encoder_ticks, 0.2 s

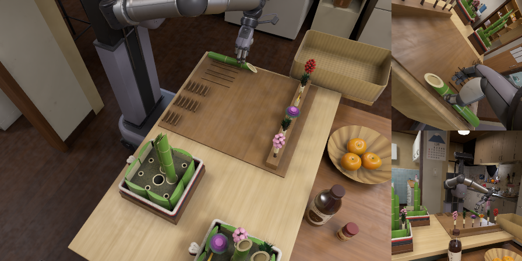R joints 110 -2 59 79 106 100 -19, 472 20 59, 0 0 -100, 0 -100 0, 35, tips 13 15 105, 20 63 106, 5 63 106, -8 34 56. Torso joints 692. Base. Camera 733 -823 851, -29 48 -83, 89 46 -4
3300,2028,2715,2948,3249,3183,1828,35,13,15,105,20,63,106,5,63,106,-8,34,56,692,0,0,2048

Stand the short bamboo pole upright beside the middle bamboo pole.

3285,2023,2706,2946,3241,3171,1835,35,13,15,105,20,63,106,5,63,106,-8,34,56,692,0,0,2048
